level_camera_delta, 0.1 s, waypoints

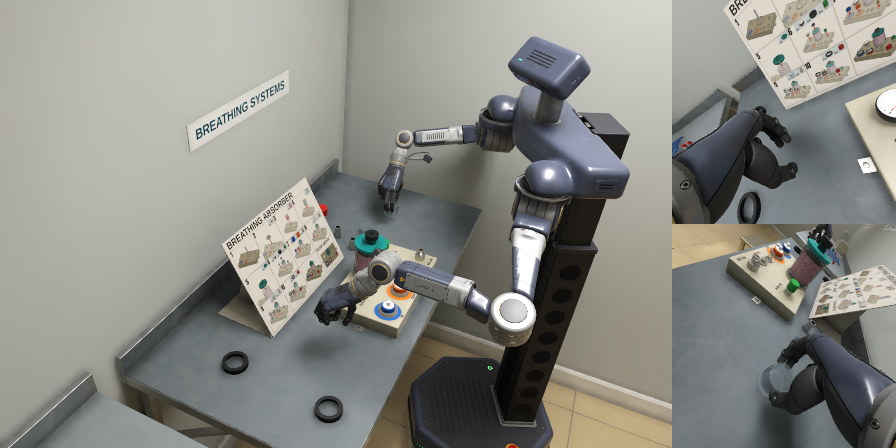R 236 1040 1678, 0 100 0, -42 0 -91, 40, tips 15 19 124, 24 74 125, 6 74 125, -10 40 59, -21 40 53. L 31 1000 1038, 0 100 0, 98 0 -20, 31, tips 15 -24 124, 24 -70 125, 7 -70 125, -10 -40 66, -22 -39 60. Base. Camera 1928, 2 56 83, 100 -3 0

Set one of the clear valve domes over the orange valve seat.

R497460408500490500486t501519496i499490498m500490497r500501497l500501499 L500500500500500500501t500500500i500500500m500500500r500500500l501500499 B500500500
